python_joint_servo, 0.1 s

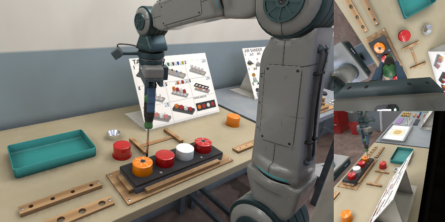R joints -6 0 -1 105 0 74 -63, 447 32 1078, 0 -1 -100, 93 -37 1, 31. Torso joints 431. Base. Camera -117 388 1351, 74 -55 -40, -57 -82 6
arm.servo_j([-0.101, 0.007, -0.014, 1.839, -0.007, 1.291, -1.108])
arm.gripper.move(0.031)
torso.move(0.431)
base.move(0.000, 0.000, 0.000)

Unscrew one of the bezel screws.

arm.servo_j([-0.103, 0.008, -0.013, 1.838, -0.009, 1.296, -0.590])
arm.gripper.move(0.000)
